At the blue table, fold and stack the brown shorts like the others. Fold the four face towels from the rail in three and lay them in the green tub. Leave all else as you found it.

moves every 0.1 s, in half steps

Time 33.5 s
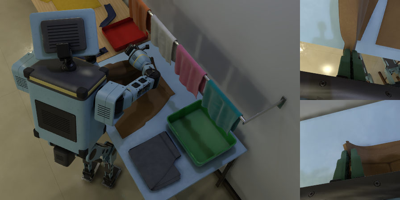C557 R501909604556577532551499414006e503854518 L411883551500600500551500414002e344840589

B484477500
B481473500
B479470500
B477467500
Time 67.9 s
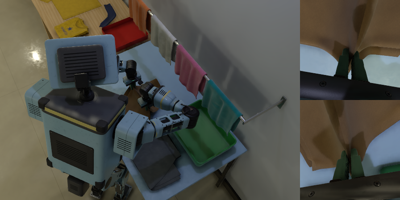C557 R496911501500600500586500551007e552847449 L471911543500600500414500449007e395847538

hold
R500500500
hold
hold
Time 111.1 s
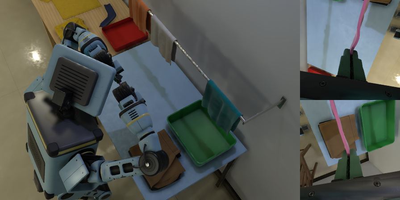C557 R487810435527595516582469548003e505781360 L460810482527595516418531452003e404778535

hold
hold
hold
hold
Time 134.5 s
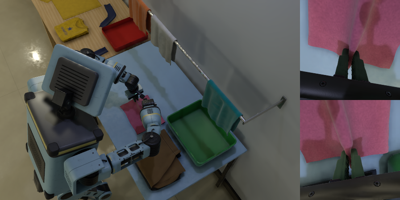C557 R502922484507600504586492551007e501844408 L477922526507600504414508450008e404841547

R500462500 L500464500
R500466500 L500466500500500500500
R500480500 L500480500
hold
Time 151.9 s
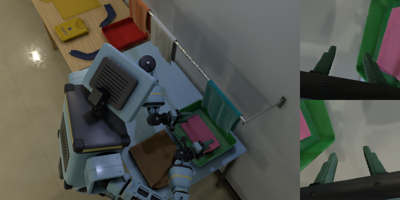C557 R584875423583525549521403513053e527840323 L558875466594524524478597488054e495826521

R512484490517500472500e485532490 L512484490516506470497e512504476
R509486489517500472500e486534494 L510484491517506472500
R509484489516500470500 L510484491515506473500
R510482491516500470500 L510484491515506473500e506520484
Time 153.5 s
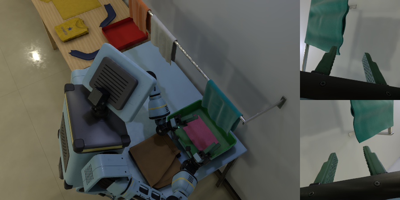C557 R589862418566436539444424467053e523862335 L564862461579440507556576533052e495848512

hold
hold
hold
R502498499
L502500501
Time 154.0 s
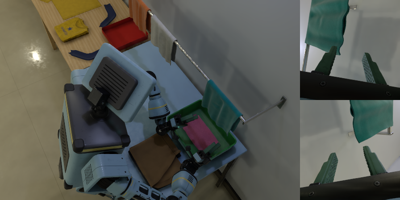C557 R589862418566436538445423467053e523862335 L564862461580440506555577532052e495847512

R502498499 L503500503
L501500502500498500500
hold
L500500500
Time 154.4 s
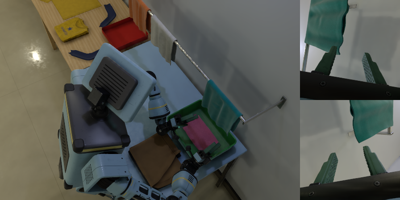C557 R590862418566436538445423467053e523862335 L564862461579440507555577533052e495847512

hold
R508492506501500498500 L506492505501500498500
R519478515504500493500 L515480510504500493500e495504512
R527468521507500488500 L523472516507500488500e492510517
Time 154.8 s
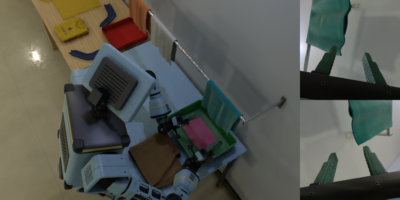C557 R592859420564432537442426466053e524862337 L566859462577437506558574534052e494848513

R530468523509500487500 L525474520509500487500e492510515
R530466523509500487497 L524470518509502487497e495502510
R529466521507500488500 L524470518507502488500
R522470517505500490500 L518472513505500490500
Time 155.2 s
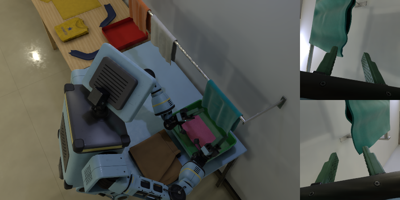C557 R599851425556424533435435462050e527861348 L571853467570429502565566538049e493848515

R511466509 L510468505
R502464501 L504464501
R499464498 L500462500
R502464499 L500464500
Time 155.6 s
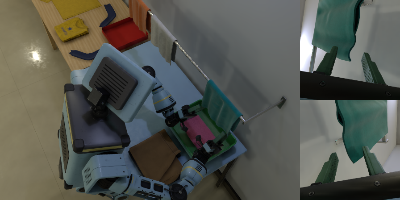C557 R599843425556423532434436461050e529858348 L572844467570428501566565539049e493844517

R502464501 L502466501
R501472502 L502472501e504478505
L500486500
hold
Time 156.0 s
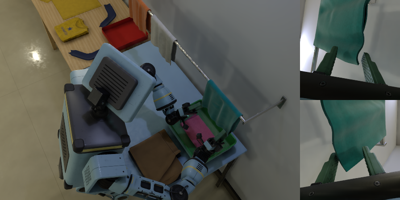C557 R599839425556423532434436461050e529856346 L572840467570428501566565539049e494840519

hold
R502500499500500500460 L500500500500500500460
R500500500500500500460 L500500500500500500460
R500500500500500500460 L500500500500500500460
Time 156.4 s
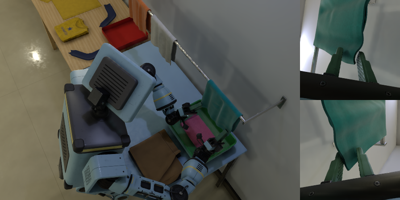C557 R600839425556423532434436461020e529856346 L572840467570428501566565539022e494840519

R500500500 L500500500500500500471
hold
hold
hold
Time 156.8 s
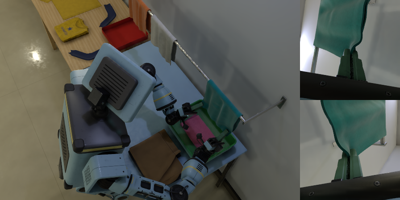C557 R600839425556424532434436461003e530856346 L572840467570428501566565539003e494840519

hold
hold
hold
R498502501
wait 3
R486500489493500510500 L486498494495500510500
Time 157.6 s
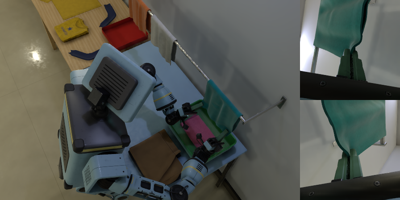C557 R599839426556424532434436461003e529856346 L572840467570428501566565539003e494840519

R471500479488500522500 L471496486487500520500
R463500473484500525500e483478420 L466494483484500525500
R462502476484500525500e483474426 L466498483485500527500
R464502477484498525500 L466498485485500527500
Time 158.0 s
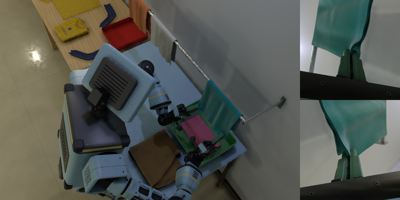C557 R593839421567436539445423468003e526852330 L567839464580440507555577532003e492839523

R467500478485498527500 L469498486484500525500
R474492483485500527500 L476492488484498525500e499490504
R482486487485500527500 L483486490485498527500
R486484489483500528500 L485484492483500528500
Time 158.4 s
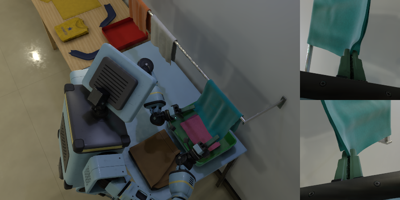C557 R587838417578456545462410477003e522846318 L560838461590459513538590523003e491837525

R485486490483500528500 L483484492483500528500
R483484490485500527500 L483484490483500528500
R485484490483500528500 L483484490483500528500
R485484490483500528500 L483484490485500527500e505484496
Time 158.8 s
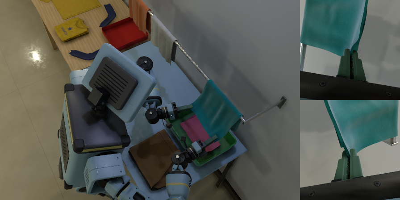C557 R583834414585482550484402491003e520837312 L556834459597484517515598509003e491835525

R484486488486500529500 L482484489485500527500e506482492
R484486488484500530500 L482484489483498528500
R482484489484500530500 L483484490483498528500
R485484490484500530500 L483484492483500528500
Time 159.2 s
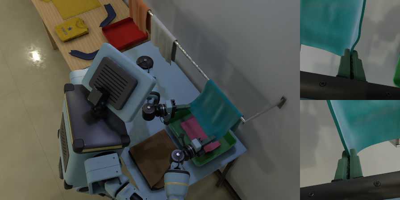C557 R579831411586506551506400503003e518826308 L552831457598506518494600497003e493832524

R489480491483500528500e496444495 L486478494483500528500
R490478493483500528500 L488476493485500527500
R488478493484500530500 L488476493485500527500
R487478491484500530500 L488476493483498528500
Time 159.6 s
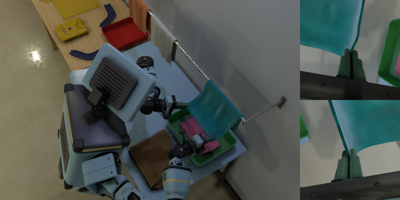C557 R576826410582530548526405516003e518815307 L549826455595529516474595485003e494830521

R487476491486500529500 L488476493483498528500
R487476491486500529500 L488476493484500530500e507468490
R487478491484500530500 L486476494485500527500e505452496
R485478492484500530500 L486474494483500528500e503450495
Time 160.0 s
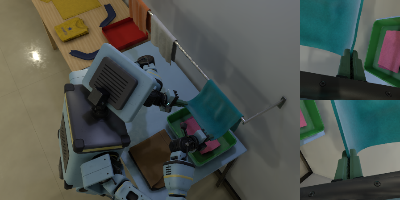C557 R573821408573552543545415526003e518807309 L546821454586549511455585473003e496823519

R485478492485500527500 L486478494485500527500e501458496
R490484495490500515500 L490484495490500517500e499472498
hold
hold
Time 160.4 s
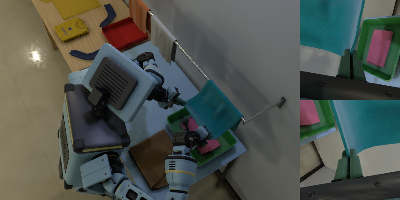C557 R571818406566564539555423533003e519802312 L544817452579561507444576467003e496818518

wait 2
R500500500
hold
B495500500
B483498500
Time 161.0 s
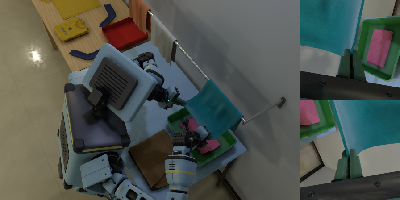C557 R570818406566564539555423533003e518802312 L543818452579561507444576467003e495818518

B468497500
R488494495500500500500 B455496500
B447495500
B443494499
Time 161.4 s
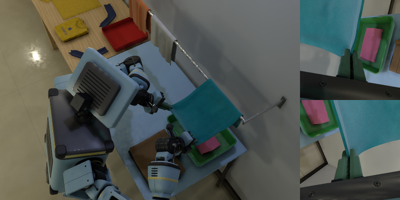C557 R550817399566564539555423533003e501802305 L523817445579560507445577468003e479818512

B445495499
B451495500
B462496500
L505502503 B475498500
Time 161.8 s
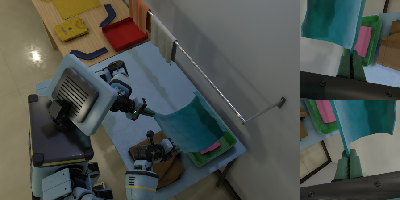C557 R531817391567564539555423532003e481802297 L504817437580560507445577468003e458818503

B489499500
hold
hold
hold
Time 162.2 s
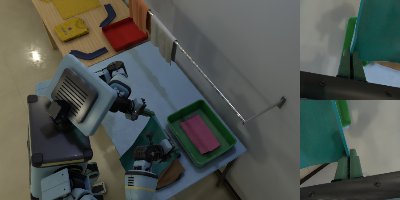C557 R531818391566564539555423533003e478802296 L504818437579561507444576468003e456818503

hold
hold
hold
hold
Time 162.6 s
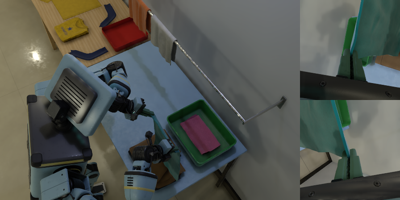C557 R531818391566564539555423533003e478802296 L504817437579561507444577468003e456818503

hold
R489482497493500512500 L487482498493500512500e498476499
R476464495486500523500 L476464495486500525500e496454499
R469454494483500528500 L469456494483500528500e493444498
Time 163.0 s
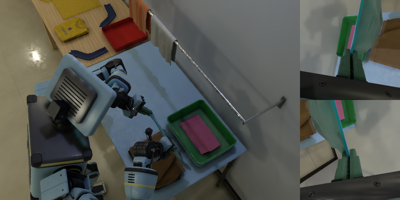C557 R527813390559573534563432537003e479798299 L500813436572570503436567463003e455812502

R471460494484500530500 L469462494483498528500e492450500
R467460495484500530500 L467460495483500528500e488448501
R463464496483500528500 L463462496484500530500e485452506
R462462499483500528500 L460462497484500530500e483454507
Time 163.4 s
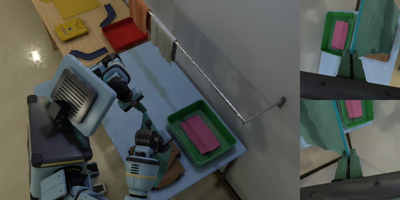C557 R520804389541588524576452545003e480789306 L492804435555583493424547455003e453801503

R462464499484500525500 L462464497484500525500e483460507
R477478498490500515500 L477476498490500515500e488474503
R493496498
hold
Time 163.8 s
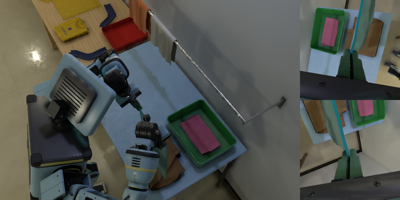C557 R515800388533593519579462548003e480784311 L488800434548587488420537453003e450795504

hold
hold
hold
R500498500
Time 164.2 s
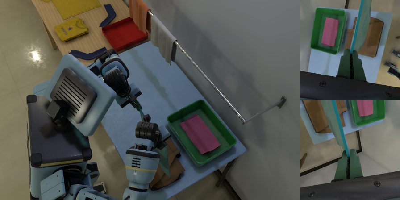C557 R515800388533593519579462548003e480784311 L488800434548587488420537453003e450796504

R500498500
R501498502501500502500
hold
R500500500
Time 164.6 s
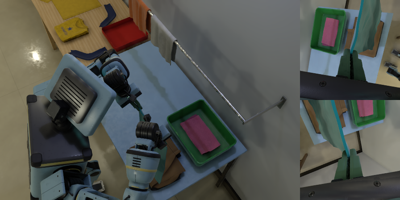C557 R516800389532593519580463547003e480784312 L488800434548587488420537453003e450796504

hold
B500501501
B502505509
B504512524
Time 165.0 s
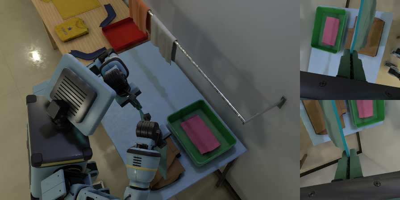C557 R516800391532593520579462549003e481784313 L488800437548587490421538452003e449796505

B506520540
B507526551
B508529556
B508528554
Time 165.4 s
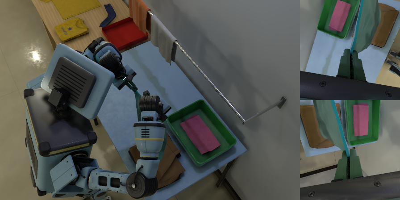C557 R516800425528593524570463561003e493784339 L481800465549587496429537440003e434796524

B507524546
B504517533
B502508516
hold
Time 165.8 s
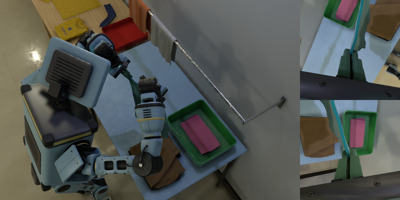C557 R513800443526593526565463566003e499784358 L475800480549587500435537434003e421796537

hold
hold
hold
R497500505
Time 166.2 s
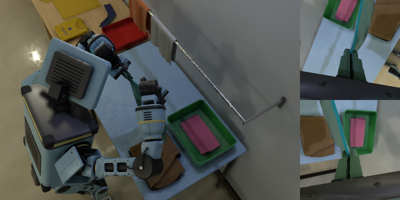C557 R514800441526593527565463566003e499784357 L476800478549587501434537434003e421796536

hold
hold
hold
R495506518501502498500 L498506521501502498500e482498518
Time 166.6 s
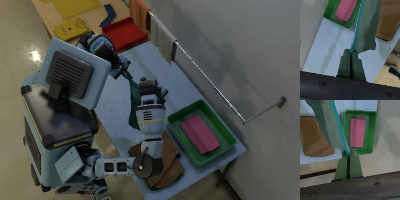C557 R514800441526593527565462566003e499784358 L476800479549587501434537435003e421796536

R488512537503506497500 L496512545503504497500e458496541
R484514546501506498500 L493514556501506498500e453500545
R484514546501506498500 L493514554501506498500e452502543
R487512541503506495500 L496512549503506495500e457508538
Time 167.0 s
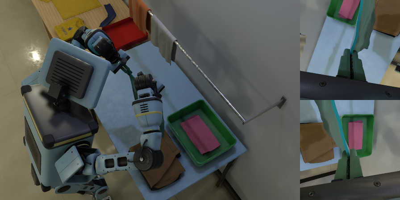C557 R510803451530592527568460561003e499783364 L474804491551586500432540438003e411796545

R486514539503506495500 L497512549505506494500
R485512542505506496500 L496510549505506496500
R487518541503506497500 L494516552503506497500
R487512541503506497500 L496514551503506495500
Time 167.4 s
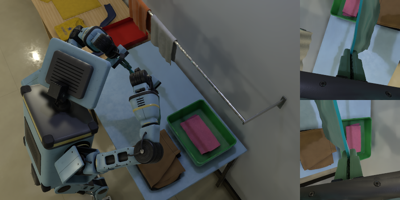C557 R507806460534590527570456557003e499782371 L473806501554584500431544443003e404800552

R485512542503506497500 L496514551503506497500
R486518539503506495500 L495516547503506497500
R487520535503506495500 L495520541503506495500
R487522535503506497500 L495522539503506495500
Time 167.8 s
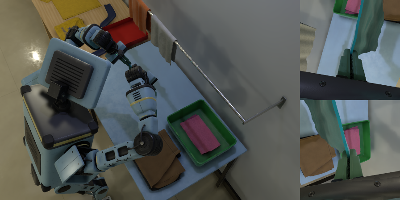C557 R504810469538589527571454553003e499781379 L472810511556583499429547447003e397806557

R487522535503506497500e494494529 L495522541503506497500
R487522533503506497500 L495522541503506497500
R485520534503506495500 L495522541503504497500
R485522534503506495500 L495522539503504497500
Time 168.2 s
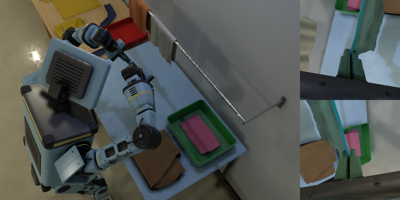C557 R501815476541587527572451549003e498781387 L471815520558582498428549451003e390812561

R487522535503506497500 L495522541503506495500
R487522535503504497500 L495522541503506495500
R487522535503504497500 L495522541503506497500
R487522533503506497500 L495522539503506497500
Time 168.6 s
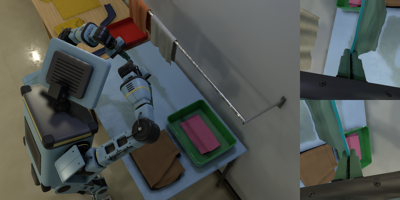C557 R498820484544586527573448545003e497782394 L470820529559580497427552455003e382817564

R488520531501506498500 L494522537501506498500
R491512519501504498500 L497512524
R498504507
hold
